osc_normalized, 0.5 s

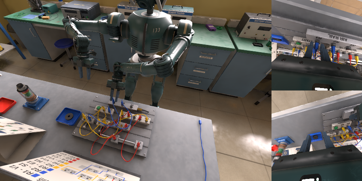R 370 -319 176, 36 0 -93, 0 100 0, 40. L 409 -123 62, 67 1 -75, 0 100 1, 23. Base. Camera 860 141 710, -65 -17 -74, -27 96 1

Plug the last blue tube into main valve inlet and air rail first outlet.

[0.000, 0.000, 0.000, 0.000, 0.000, 0.000, 0.27, -0.157, 0.006, 0.209, 0.000, 0.075, 0.001, 0.57, 0.000, 0.000, 0.000]
